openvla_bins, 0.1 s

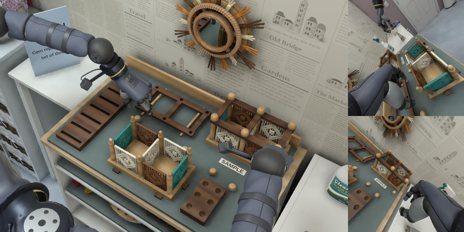R 226 149 1077, -1 64 77, 46 -68 57, 9, tips 15 30 124, 15 64 125, 6 44 74, -10 40 66, -21 39 59. L -107 -18 1293, 8 57 82, -85 -39 36, 37, tips 15 -12 125, 15 -84 126, 6 -43 74, -10 -40 66, -22 -39 60. Base. Camera 1931, 1 -65 -76

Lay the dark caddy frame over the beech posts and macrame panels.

128 128 128 128 128 128 25 128 128 128 128 128 128 128 128 128 128 128 128 128 128 128 139 124 142 135 133 125 65 128 126 128 128 130 128 128 128 128 128 128 128 128 128 128 128 128 128
